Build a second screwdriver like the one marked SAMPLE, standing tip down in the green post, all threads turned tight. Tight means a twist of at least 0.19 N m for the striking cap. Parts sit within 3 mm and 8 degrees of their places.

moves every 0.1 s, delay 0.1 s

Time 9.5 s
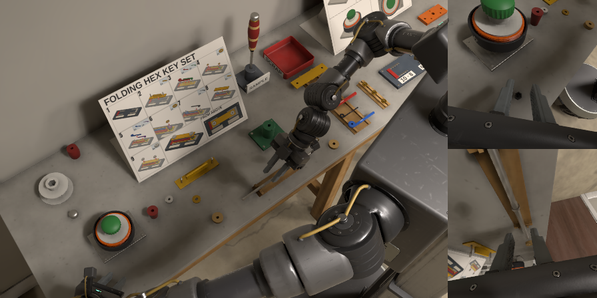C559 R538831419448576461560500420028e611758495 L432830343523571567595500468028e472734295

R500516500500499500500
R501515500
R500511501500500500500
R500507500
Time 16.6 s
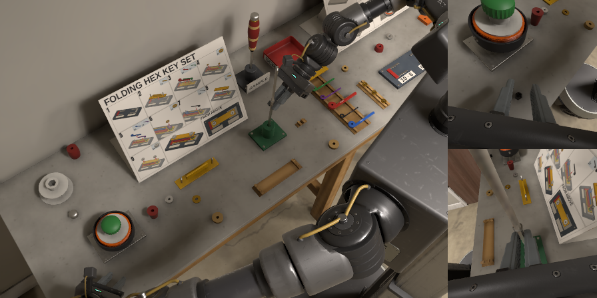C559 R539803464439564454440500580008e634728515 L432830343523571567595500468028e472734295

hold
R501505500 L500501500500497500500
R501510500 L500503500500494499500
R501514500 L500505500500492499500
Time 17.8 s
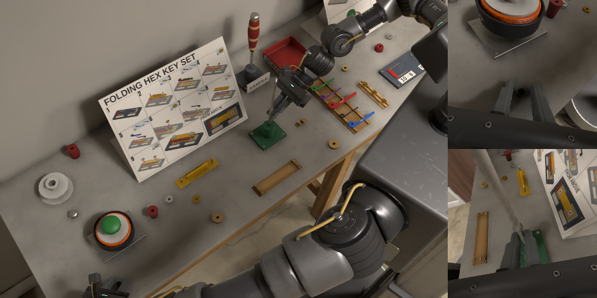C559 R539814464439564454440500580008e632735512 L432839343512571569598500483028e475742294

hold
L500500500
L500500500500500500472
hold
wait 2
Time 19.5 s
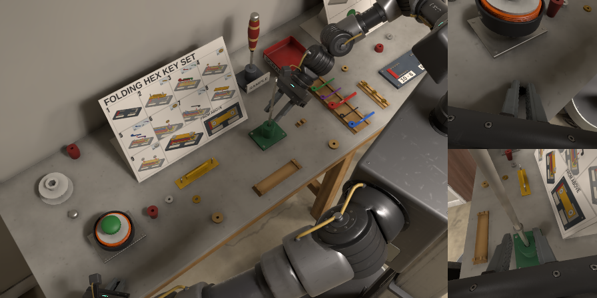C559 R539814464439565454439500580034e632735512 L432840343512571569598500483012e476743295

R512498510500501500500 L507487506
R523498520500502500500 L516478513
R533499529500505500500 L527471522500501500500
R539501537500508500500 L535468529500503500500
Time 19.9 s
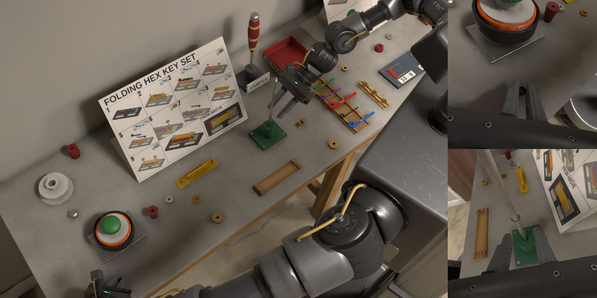C559 R543814467439565454440501580034e637733513 L434836345512571569599500483012e474736291

R541503540501510499500 L539468533500504500500
R541505541501511498500e541486499 L539469534500504499500
R541506541501512498500 L539470536501504499500
R540506541501512499503 L538471536501504499500
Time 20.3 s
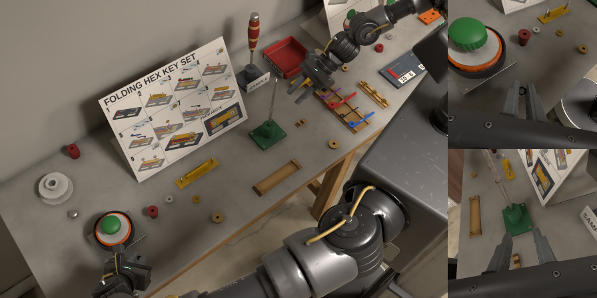C559 R560815483435566463451500587034e654729513 L449823358514571569598500479012e473723284

R540507541501513498500 L539471537500504500500
R540508541501513498504 L538471537500504500500
R540509541500512498500 L538472538500505500500
R541510541500512498500 L537472539500505499500
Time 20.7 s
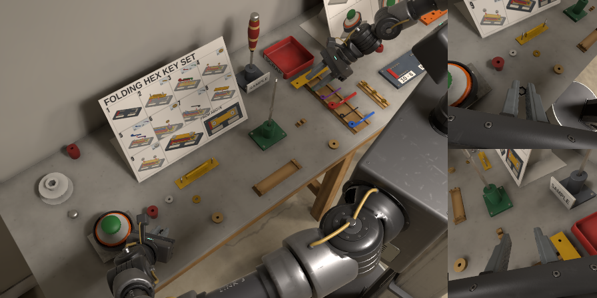C559 R575817499431568476467500594038e668725511 L464812372518571568597500474012e472717283

R540510542501512498500 L537473539500504500500
R540510542501513498500 L537473539500504500500
R540511542501513499500 L538473539500504500500
R540513540500512499500 L537473540501504499500e489492531
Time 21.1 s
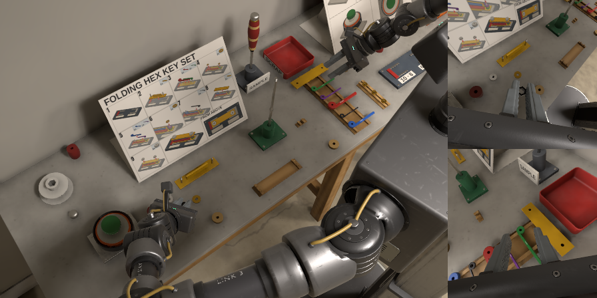C559 R592821516430570488483500599038e678723508 L479801387522571567595500469012e469715290

R537516538500509499500 L537474540500504499500
R531516532500506499500 L536474541500504500500
R520515522 L535474541500504500500
R511511511 L535475541
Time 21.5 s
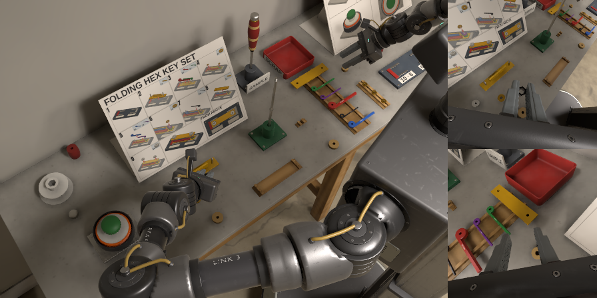C559 R606827531429571497496501600038e680724506 L494790404526571566593500463012e465711303

R505506504 L535474541500502500500
L535474541e497485553
L534475542e500484555
L535475543e504482558
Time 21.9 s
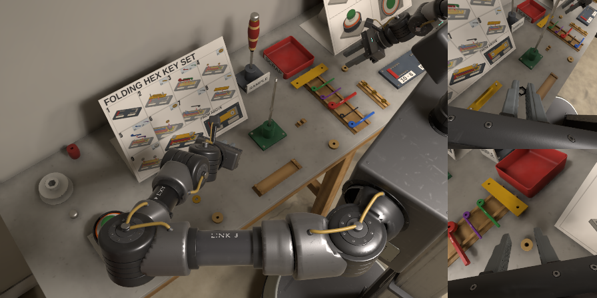C559 R609830534430571497497501600038e679726506 L508780420528571565592500461012e463708323

Re497499502 L534476544e507483557
L533476544501500500500e512482558
L533476544
L532478544
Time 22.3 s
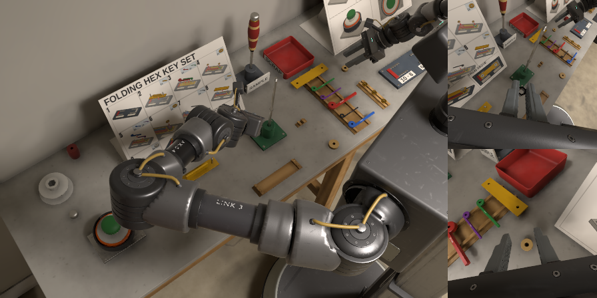C559 R609830534430571498497501600038e679725507 L522770438528571565592500461012e466700346

L531480543
L526485538
L519492528
L510497516
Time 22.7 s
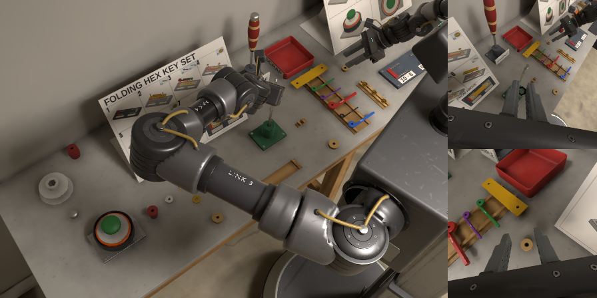C559 R610830534430571498497501600038e679725507 L534763454528571565592500460012e473695366

L504499506
hold
hold
hold
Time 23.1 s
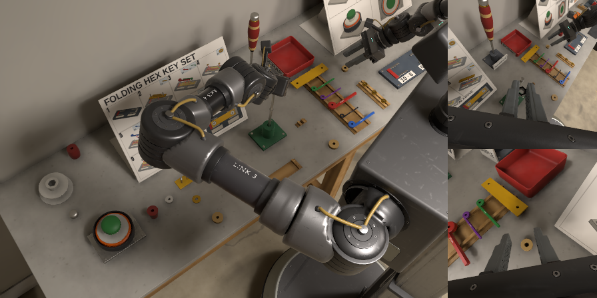C559 R609830534430571498497501600038e679725507 L537762459528570565592500461012e476695370

L502501504
L504501509499500500500
L506501513
L506502515e510497515
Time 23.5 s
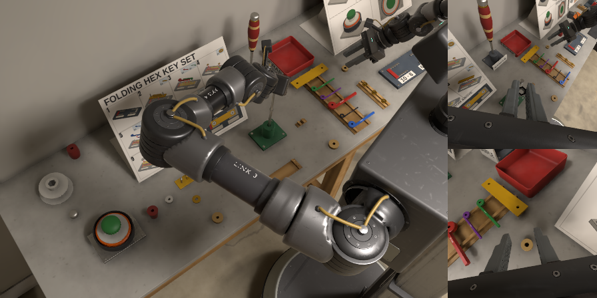C559 R609830534430571498497501600038e679726507 L538762460528571565592500460012e477695372

L506504512e508499512
L504505508e506501509
L502505504e503504505
L500505501e501504502
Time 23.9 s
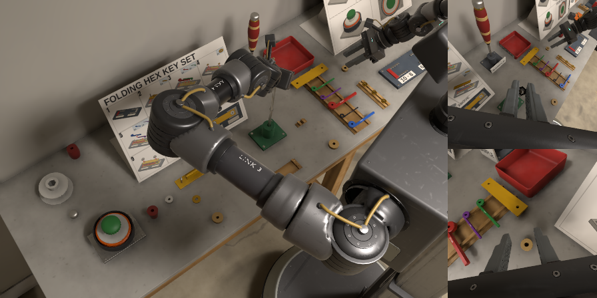C559 R610830534430571498497501600038e679725507 L540764465528571564592500461012e480695377

L499506499e500506501
L500506499e500506501
L500505500e500506501
L500504500
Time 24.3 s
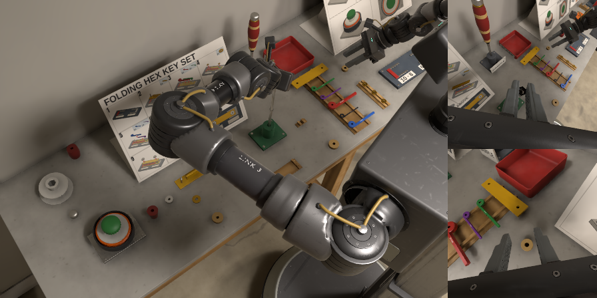C559 R609830534430571498497501600038e679726507 L540766466528571565592500461012e480697377

hold
hold
hold
R500504500 L500506499
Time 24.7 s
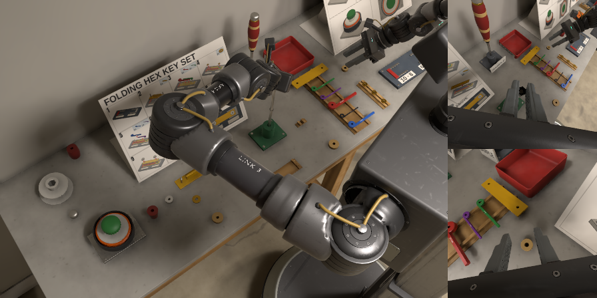C559 R609830534430571498497501600038e679725507 L540767466528571565592500461012e480698377

R500509501 L500513500
R500514501501501500500 L500521500
R501516501 L500527500
R501517500500500500500 L500531499
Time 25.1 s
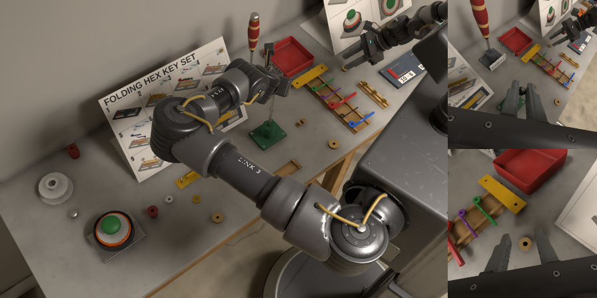C559 R610834534430571498498500600038e677728507 L540773466528571564592500461012e480701377

R500514499 L500534499
R499510499 L500535499
R500507500 L500535499
L500534499
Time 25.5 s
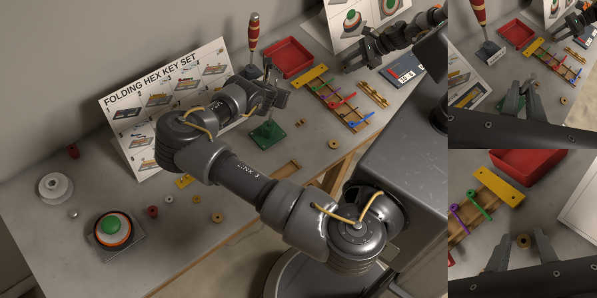C559 R610839534429571498497500600038e674733506 L540787466528571565592499461012e481712378

R500501500 L500530499
L500524499e505513503
R500500500500500500462 L500517500e504507503
L500511500e503506502
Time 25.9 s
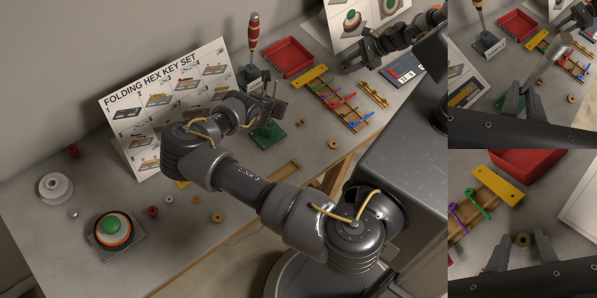C559 R610840534430571498497500600038e674734506 L540798465528571565592500461012e482721377

L500508500e502508500
L500507499e501507499
L500507499e502506500
L500507499e502504501
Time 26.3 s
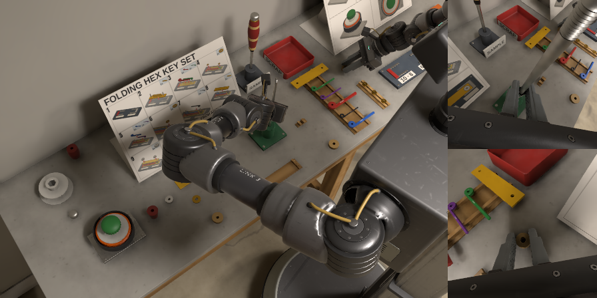C559 R610840534429571498497500600022e674734506 L540801466528571565592500461012e483724378

L500505500e501504500
Le501504500
L499501499
hold
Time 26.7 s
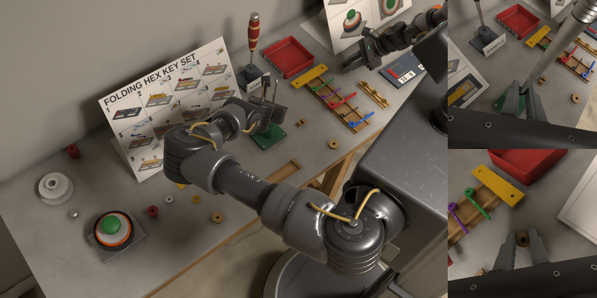C559 R610840534429571498497500600022e674734506 L540803466528571565592500461012e484725378

hold
hold
L500501500499500501523
hold
hold
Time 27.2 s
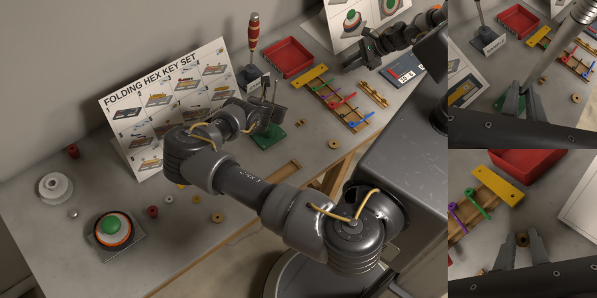C559 R610840534429571498497500600022e674734506 L540803466528571565592500461012e484725378

hold
hold
hold
R498495498 L498499495
